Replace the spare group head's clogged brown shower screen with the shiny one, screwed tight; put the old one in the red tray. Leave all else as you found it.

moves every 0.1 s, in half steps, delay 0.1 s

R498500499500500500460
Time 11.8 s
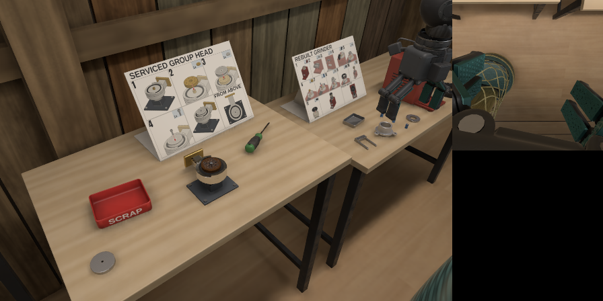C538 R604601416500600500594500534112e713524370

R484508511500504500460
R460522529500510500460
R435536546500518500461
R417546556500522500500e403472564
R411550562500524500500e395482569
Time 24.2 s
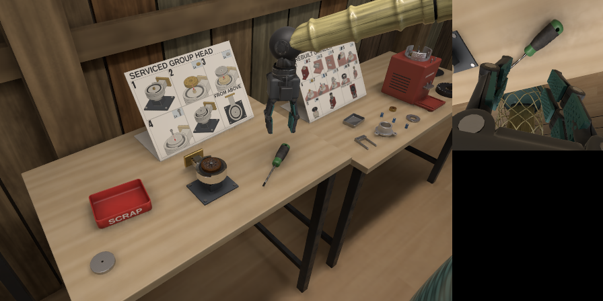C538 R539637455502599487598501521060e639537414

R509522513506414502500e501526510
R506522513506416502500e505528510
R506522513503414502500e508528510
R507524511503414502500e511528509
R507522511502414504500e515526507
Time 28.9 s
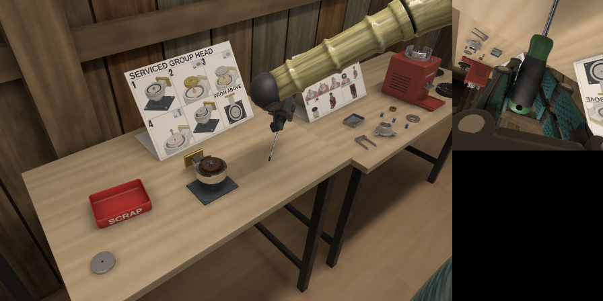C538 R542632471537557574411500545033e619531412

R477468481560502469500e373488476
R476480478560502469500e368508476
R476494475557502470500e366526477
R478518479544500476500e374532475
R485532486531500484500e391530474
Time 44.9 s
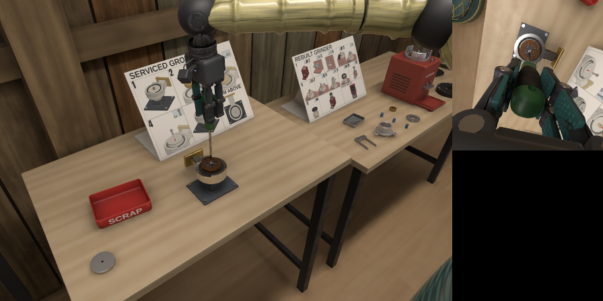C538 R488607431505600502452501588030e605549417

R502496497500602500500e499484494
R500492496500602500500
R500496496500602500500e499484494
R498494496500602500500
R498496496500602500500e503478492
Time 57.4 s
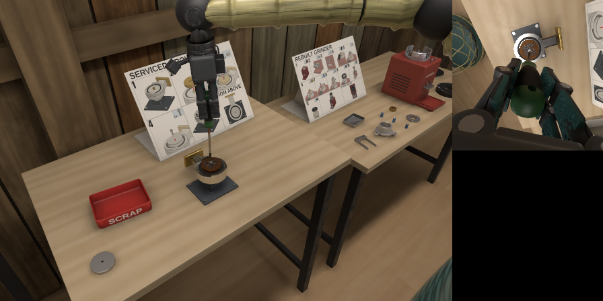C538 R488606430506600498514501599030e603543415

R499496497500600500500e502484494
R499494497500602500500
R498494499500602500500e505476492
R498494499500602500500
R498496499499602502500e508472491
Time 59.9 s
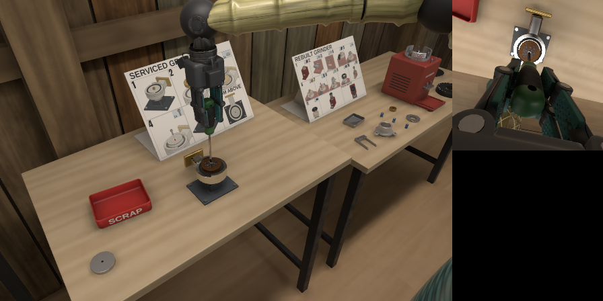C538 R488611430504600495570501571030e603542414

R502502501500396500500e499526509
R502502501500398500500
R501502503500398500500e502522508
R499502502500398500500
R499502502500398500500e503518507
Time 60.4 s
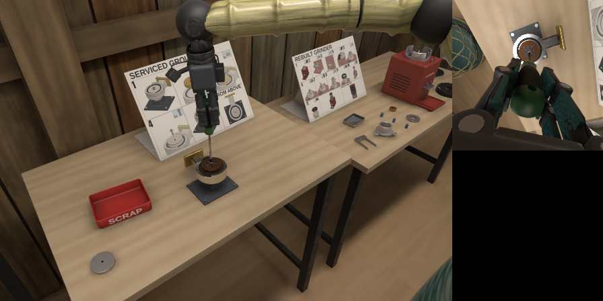C538 R488611431507600501480501598030e603547416

R499502502500396500500e507520507
R499502502500398500500e509522508
R499502502500400500500
R497502501500398500500e510516506
R497502501500398500500e511526509
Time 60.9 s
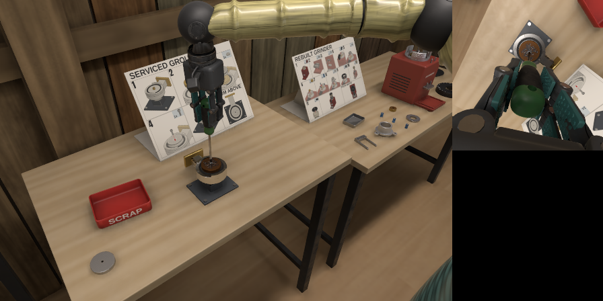C538 R487611431503600506407501537030e605552418

R498502499500396500500
R498502499500398500500e512520507
R498502499500402500500e514526509
R498502499500402500500
R498502499498402499500e510524506
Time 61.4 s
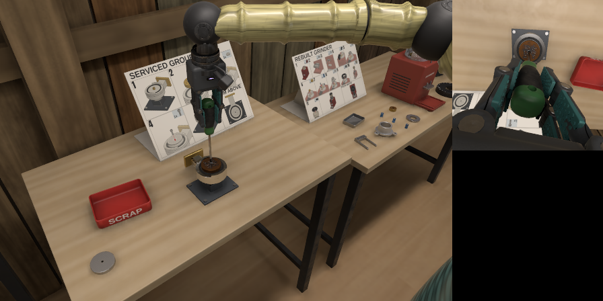C538 R487611431496600506417500444030e609557420

R498502499500404500500
R498496499500428500500e505514503
R500486500500470500500
R500482500500518500500
R500486500500566500500e496480495
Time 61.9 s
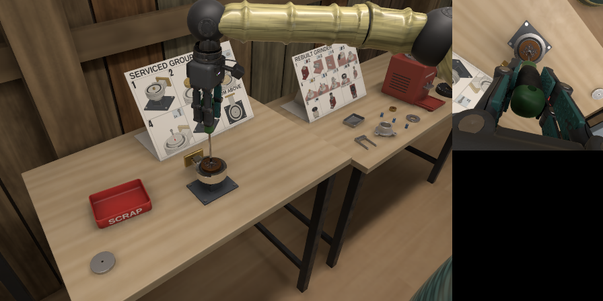C538 R487609431494600504448500414030e610559420

R500494500500592500500e492482495
R502496501500598500500e490478494
R502496501500598500500e488476493
R501494498500598500500e488478493
R501494498500600500500e488478493
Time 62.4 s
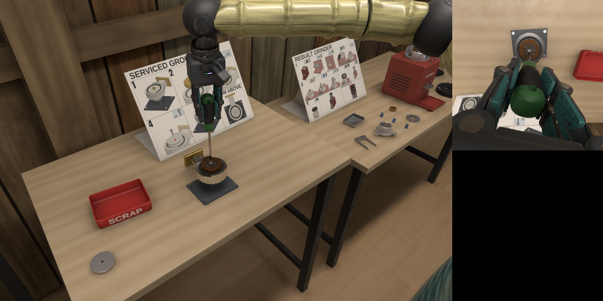C538 R487608431499600506401500489030e607553419

R501494498500602500500e486476491
R501496498500602500500e486478491
R501496498500602500500e488482493
R503494499500604500500
R502496497498600499500e491480492
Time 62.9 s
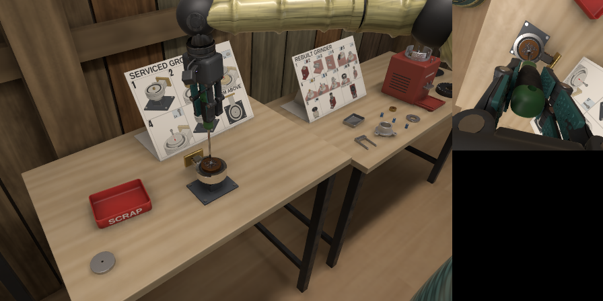C538 R488607431505600504436501577030e604547416

R500494496500602500500e493486493
R499494497500602500500
R499494497500604500500e495478492
R499494497500606500500e499482494
R498494499500608500500
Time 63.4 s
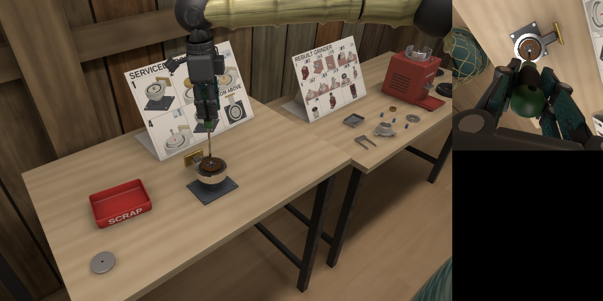C538 R488606430506600497530501595030e603542414

R500494500500608500500e504476490
R499494497500604500500
R498496499500602500500e508476491
R498494499500602500500
R498494499499602502500e510468488
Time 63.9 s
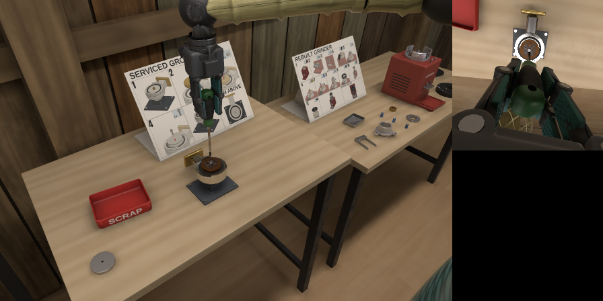C538 R487605430501600493597500525030e604534411

R498494499500602500500e511468486
R500496500500602500500e505464484
R498496499500582500500
R498496499500542500500
hold
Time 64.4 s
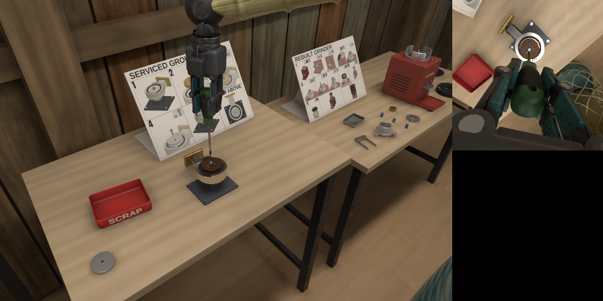C538 R487604430496600494587500450030e605526407

hold
R500520500e503514507
R500538500e501522510
R500538500e499518509
R500524500500494500500
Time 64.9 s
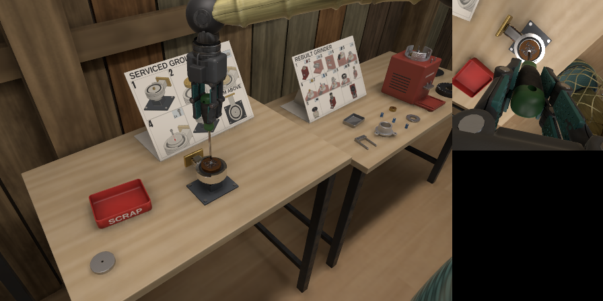C538 R487610430496600494587500450030e604529409

R501510498500456500500
R501502498502416501500e500532514
R500502500500402500500
R502502501499398502500e498538518
R502502501499396502500e499538516
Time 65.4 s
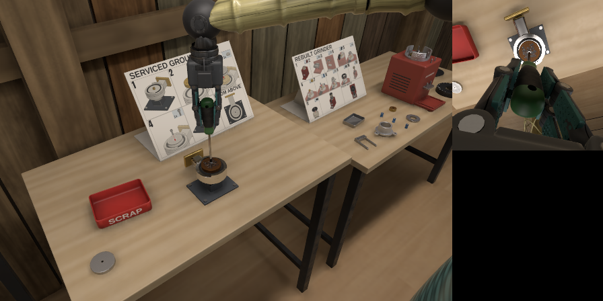C538 R487611430501600493598500520030e604536412

R503502499499398502500e499534513
R502502501500398500500e498530511
R502502501500396500500
R502502501500396500500e499524509
R502502501500396500500
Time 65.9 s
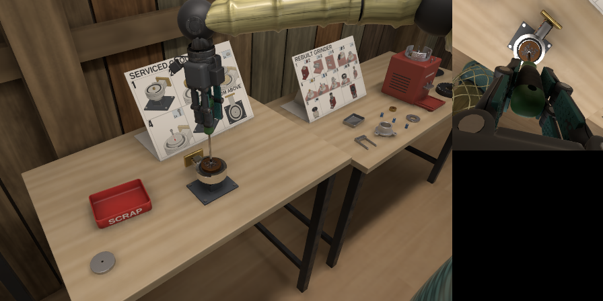C538 R488611430506600497537501593030e603543415

R501502503498394499500e499526509
R501502503500396500500
R499502502500396500500e505520508
R499502502500398500500
R499502502500398500500e507518507
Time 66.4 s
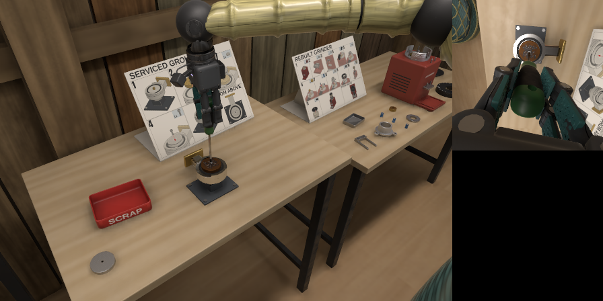C538 R488611431506600503441501581030e604548416

R497502501500400500500e509524508
R497502501500398500500e509522508
R497502501500398500500e512518507
R497502501500396500500e514522509
R498502499500398500500
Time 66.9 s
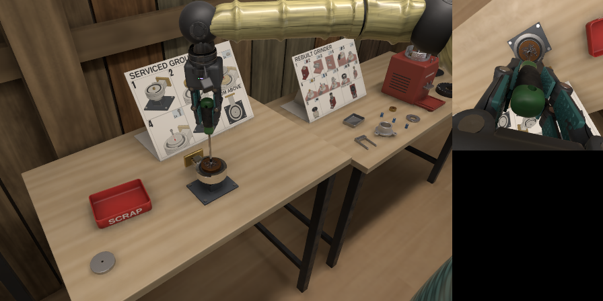C538 R487611431501600506400501496030e606554419

R498502499500400500500e515520507
R498502499500402500500e512526507
R498502499500402500500
R498500499500402500500e510522506
R498494499500432500500
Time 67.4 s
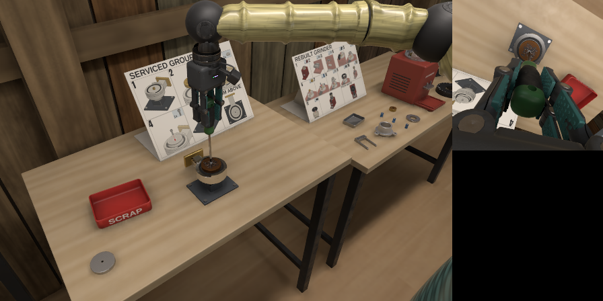C538 R487611431495600504445500416030e609559420

R500486500
R500482500500526500500e499488497
R500488500500570500500e496482495
R500494500500592500500e493476493
R502496501501598498500e491476492
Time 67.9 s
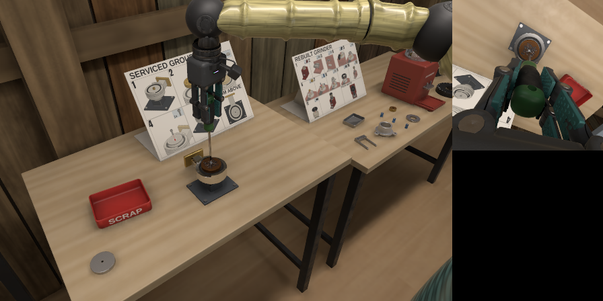C538 R487608431496600505421500439030e609556419

R502494501501598498500
R501496498500598500500e488476493
R501494498500600500500e490482494
R503496499500602500500e488480493
R501496498500602500500e489480491
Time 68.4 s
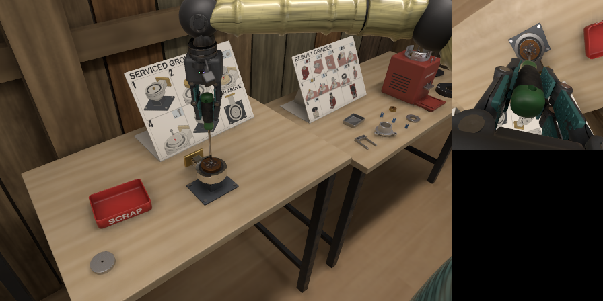C538 R487607431503600506405501530030e605550417

R501494498500602500500
R501494498500600500500e491480492
R499494497500600500500e490484494
R501496498500602500500e493482493
R499494497500604500500e495480492
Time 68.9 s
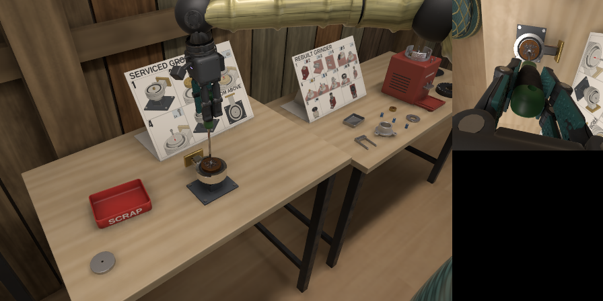C538 R488606431506600501473501596030e603544415

R500494496500604500500
R499494497500604500500e501478491
R500494500500608500500e503480492
R500496500500606500500e505478492
R499494497500606500500
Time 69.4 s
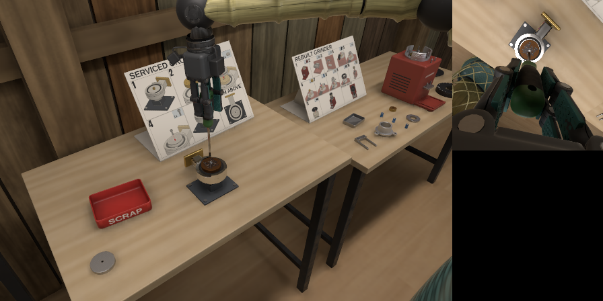C538 R488605431504600495567501574030e603538413

R498494496500608500500e507470488
R497494498500608500500
R499496502500606500500e507468485
R500494500500606500500
R498494499499604502500e505462482
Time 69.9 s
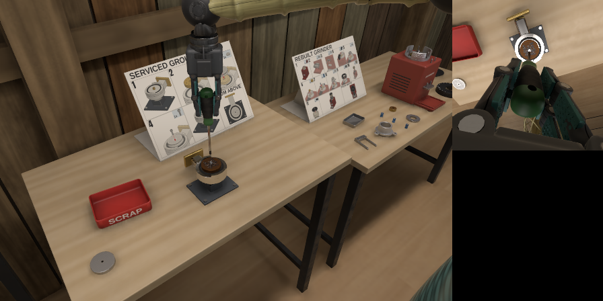C538 R487604430498600493598500480030e604528408

R498494499500570500500
R500498500500528500500
hold
hold
R499520497e500512507
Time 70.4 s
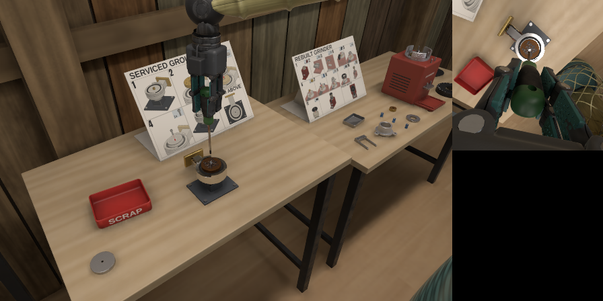C538 R487604430496600494587501450030e605524406

R500540496e498518511
R499538497e497514508
R501522498500492500500e498512506
R501508498500456500500e500524512
R501502498500418500500e499534516
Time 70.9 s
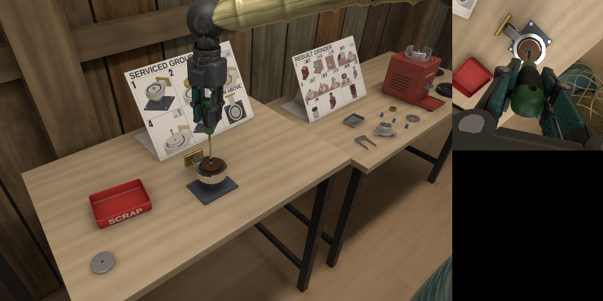C538 R487611430497600494593501463030e604529409

R502502501500400500500e498538518
R503502499500396500500
R503502499499396502500e498536515
R500502500499396502500e498538515
R502502501498398499500e497532512
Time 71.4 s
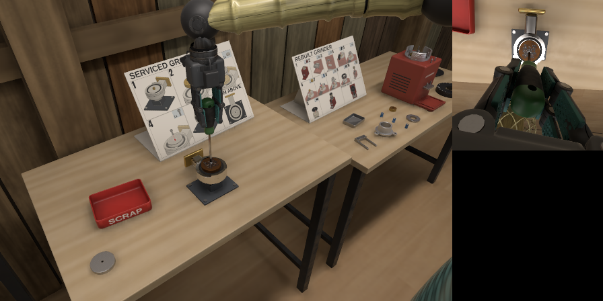C538 R488611430503600494582501557030e603538413

R500502500497396501500
R500502500499398502500e501526510
R500502500500398500500
R502502501497396501500e504524509
R500502500497398501500e507528511
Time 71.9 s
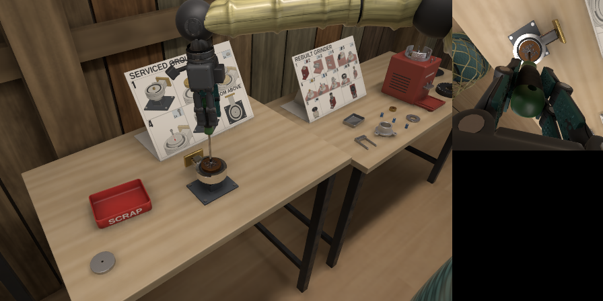C538 R488611430507600500497501600030e603544415

R500502500498398499500
R499500502498398499500e506522509
R497500501498398499500
R500500500498396499500e511524509
R498500499500410500500
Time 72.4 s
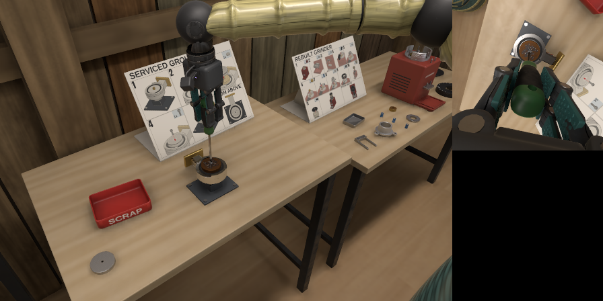C538 R487611431504600506415501552030e605550417

R500500500500450500500
R500500500498484499500
hold
hold
R501478506497508501507
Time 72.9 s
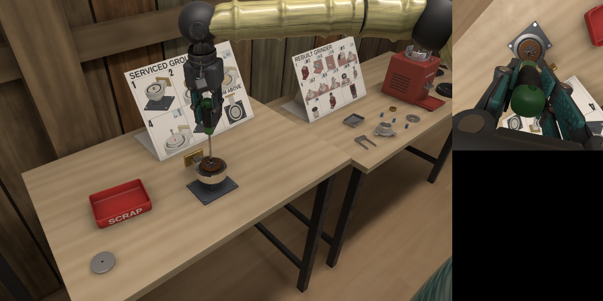C538 R487611431503600506405501531030e605551418

R503460521496520502500e502488497
R510464551492544505500e507496500
R519482578489570507500e514508504
R526498590489582510500e526512507
R529510582490584512500e537514509
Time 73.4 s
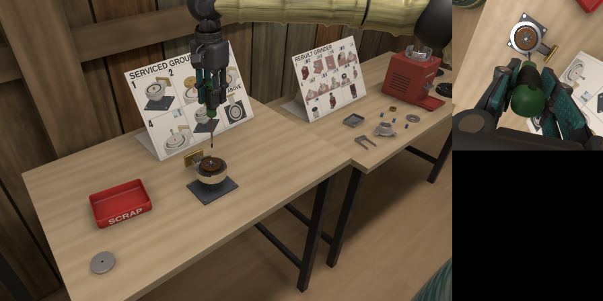C538 R491605447499600497432501573031e609551418

R529522566493584515500e547518511
R531538553495584516500e556522512
R528552542497584517500e562522511
R526560533499584516500e561520508
R519564522502584515500e553514505
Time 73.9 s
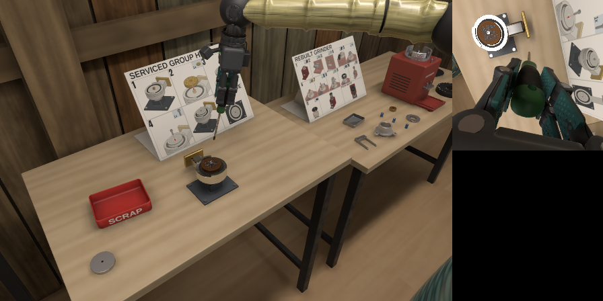C538 R499617461482598500507501600031e623556421

R513566513505578515500e540512504
R505564508505560510500
R502562504503540507500
R499554502502522504500
R502546497e502520504
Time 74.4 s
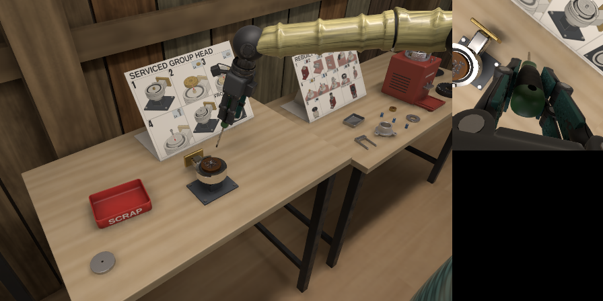C538 R501634464477596514554501584031e628559422

R520536484496500495500e512516503
R538528474493500489500e519504500
R544528471491500487500e519502500
R543534470491500485500e514504500
R537538476491500485500e506510502
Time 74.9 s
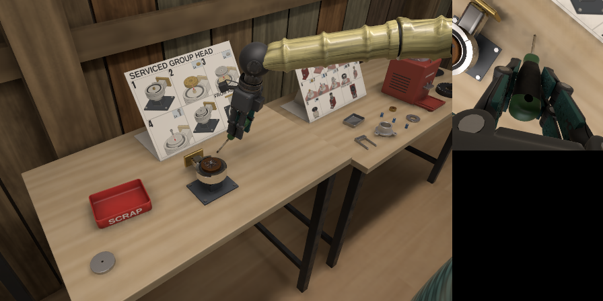C538 R510643458485598509555501584031e633561422

R533540478491500485500
R530542479491500487500
R526544481491500487500
R524544484491500487500e491518504
R519544488493500489500e491520504
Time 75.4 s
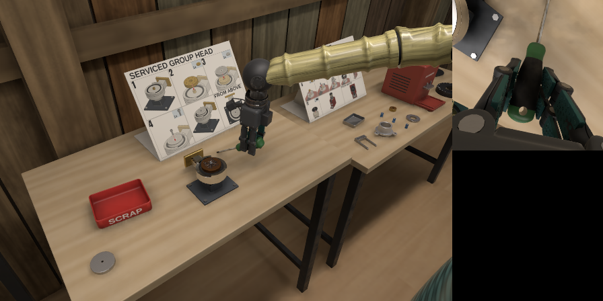C538 R518655452497600501555501584031e633565423

R515544491e498520503
R511542490e502522504
R510540492
R509538494
R505532496
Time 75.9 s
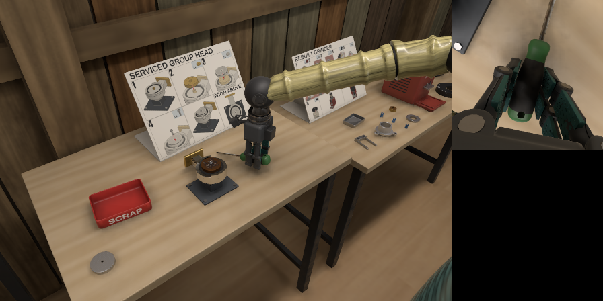C538 R522666450499600500555500584031e633570423

R502526497
R501514498
R501504498499500497519
hold
hold
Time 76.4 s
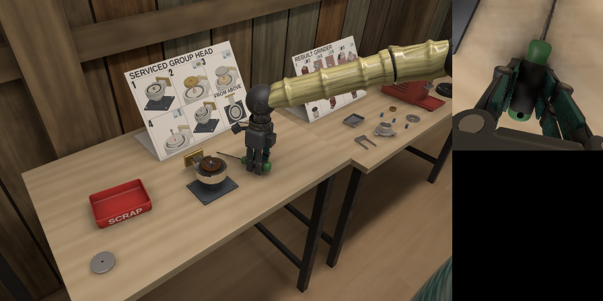C538 R522670450500600500555500584047e632571424

hold
hold
hold
hold
R500472500e508492498
